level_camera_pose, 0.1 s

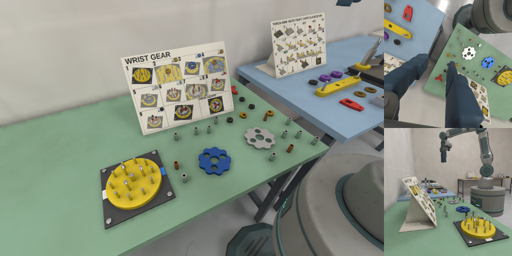R 407 82 564, -2 100 -3, -80 -3 -60, 42. Camera 499, -2 69 72, 100 4 0
R602521391498600497420497440042

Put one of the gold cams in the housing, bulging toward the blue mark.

R594533393495600497418494443042
